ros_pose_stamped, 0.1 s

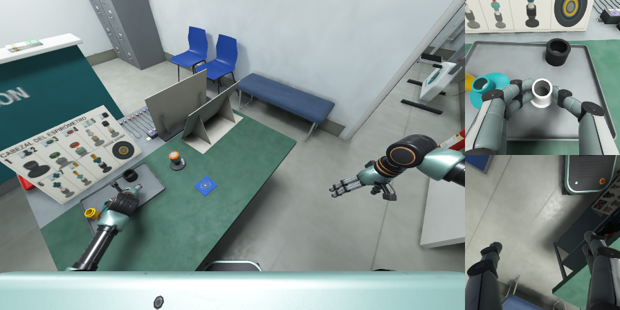R 381 -448 203, 0 0 -100, 0 100 0, 126, tips 0 -75 146, 12 74 147, -12 74 147. L 446 478 61, 53 49 -69, 68 -73 0, 23, tips 0 20 145, 12 -20 146, -12 -20 146. Base. Head 0 52. Camera 127 -1 749, 61 0 -79, 0 -100 0
right_pose: {position: {x: 0.3807, y: -0.4478, z: 0.2032}, orientation: {x: 0.000, y: -1.000, z: -0.001, w: 0.002}}
right_gripper: {position: 0.1261}
right_thumb: {thumb_x: 0.0000, thumb_y: -0.0749, thumb_z: 0.1456}
right_index: {index_x: 0.0115, index_y: 0.0736, index_z: 0.1467}
right_middle: {middle_x: -0.0115, middle_y: 0.0736, middle_z: 0.1467}
left_pose: {position: {x: 0.4460, y: 0.4777, z: 0.0610}, orientation: {x: -0.856, y: -0.338, z: -0.364, w: 0.143}}
left_gripper: {position: 0.0233}
left_thumb: {thumb_x: 0.0000, thumb_y: 0.0204, thumb_z: 0.1449}
left_index: {index_x: 0.0115, index_y: -0.0198, index_z: 0.1461}
left_middle: {middle_x: -0.0115, middle_y: -0.0202, middle_z: 0.1463}
base: {forward: 0.0000, left: 0.0000, turn_left: 0.000}
head: {pan: -0.001, tilt: 0.908}

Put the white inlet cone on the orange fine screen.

right_pose: {position: {x: 0.3806, y: -0.4479, z: 0.2033}, orientation: {x: 0.000, y: -1.000, z: 0.000, w: 0.001}}
left_pose: {position: {x: 0.4593, y: 0.4640, z: 0.0904}, orientation: {x: -0.865, y: -0.307, z: -0.373, w: 0.133}}
left_gripper: {position: 0.0088}
left_thumb: {thumb_x: 0.0000, thumb_y: 0.0094, thumb_z: 0.1413}
left_index: {index_x: 0.0115, index_y: -0.0110, index_z: 0.1435}
left_middle: {middle_x: -0.0115, middle_y: -0.0110, middle_z: 0.1436}
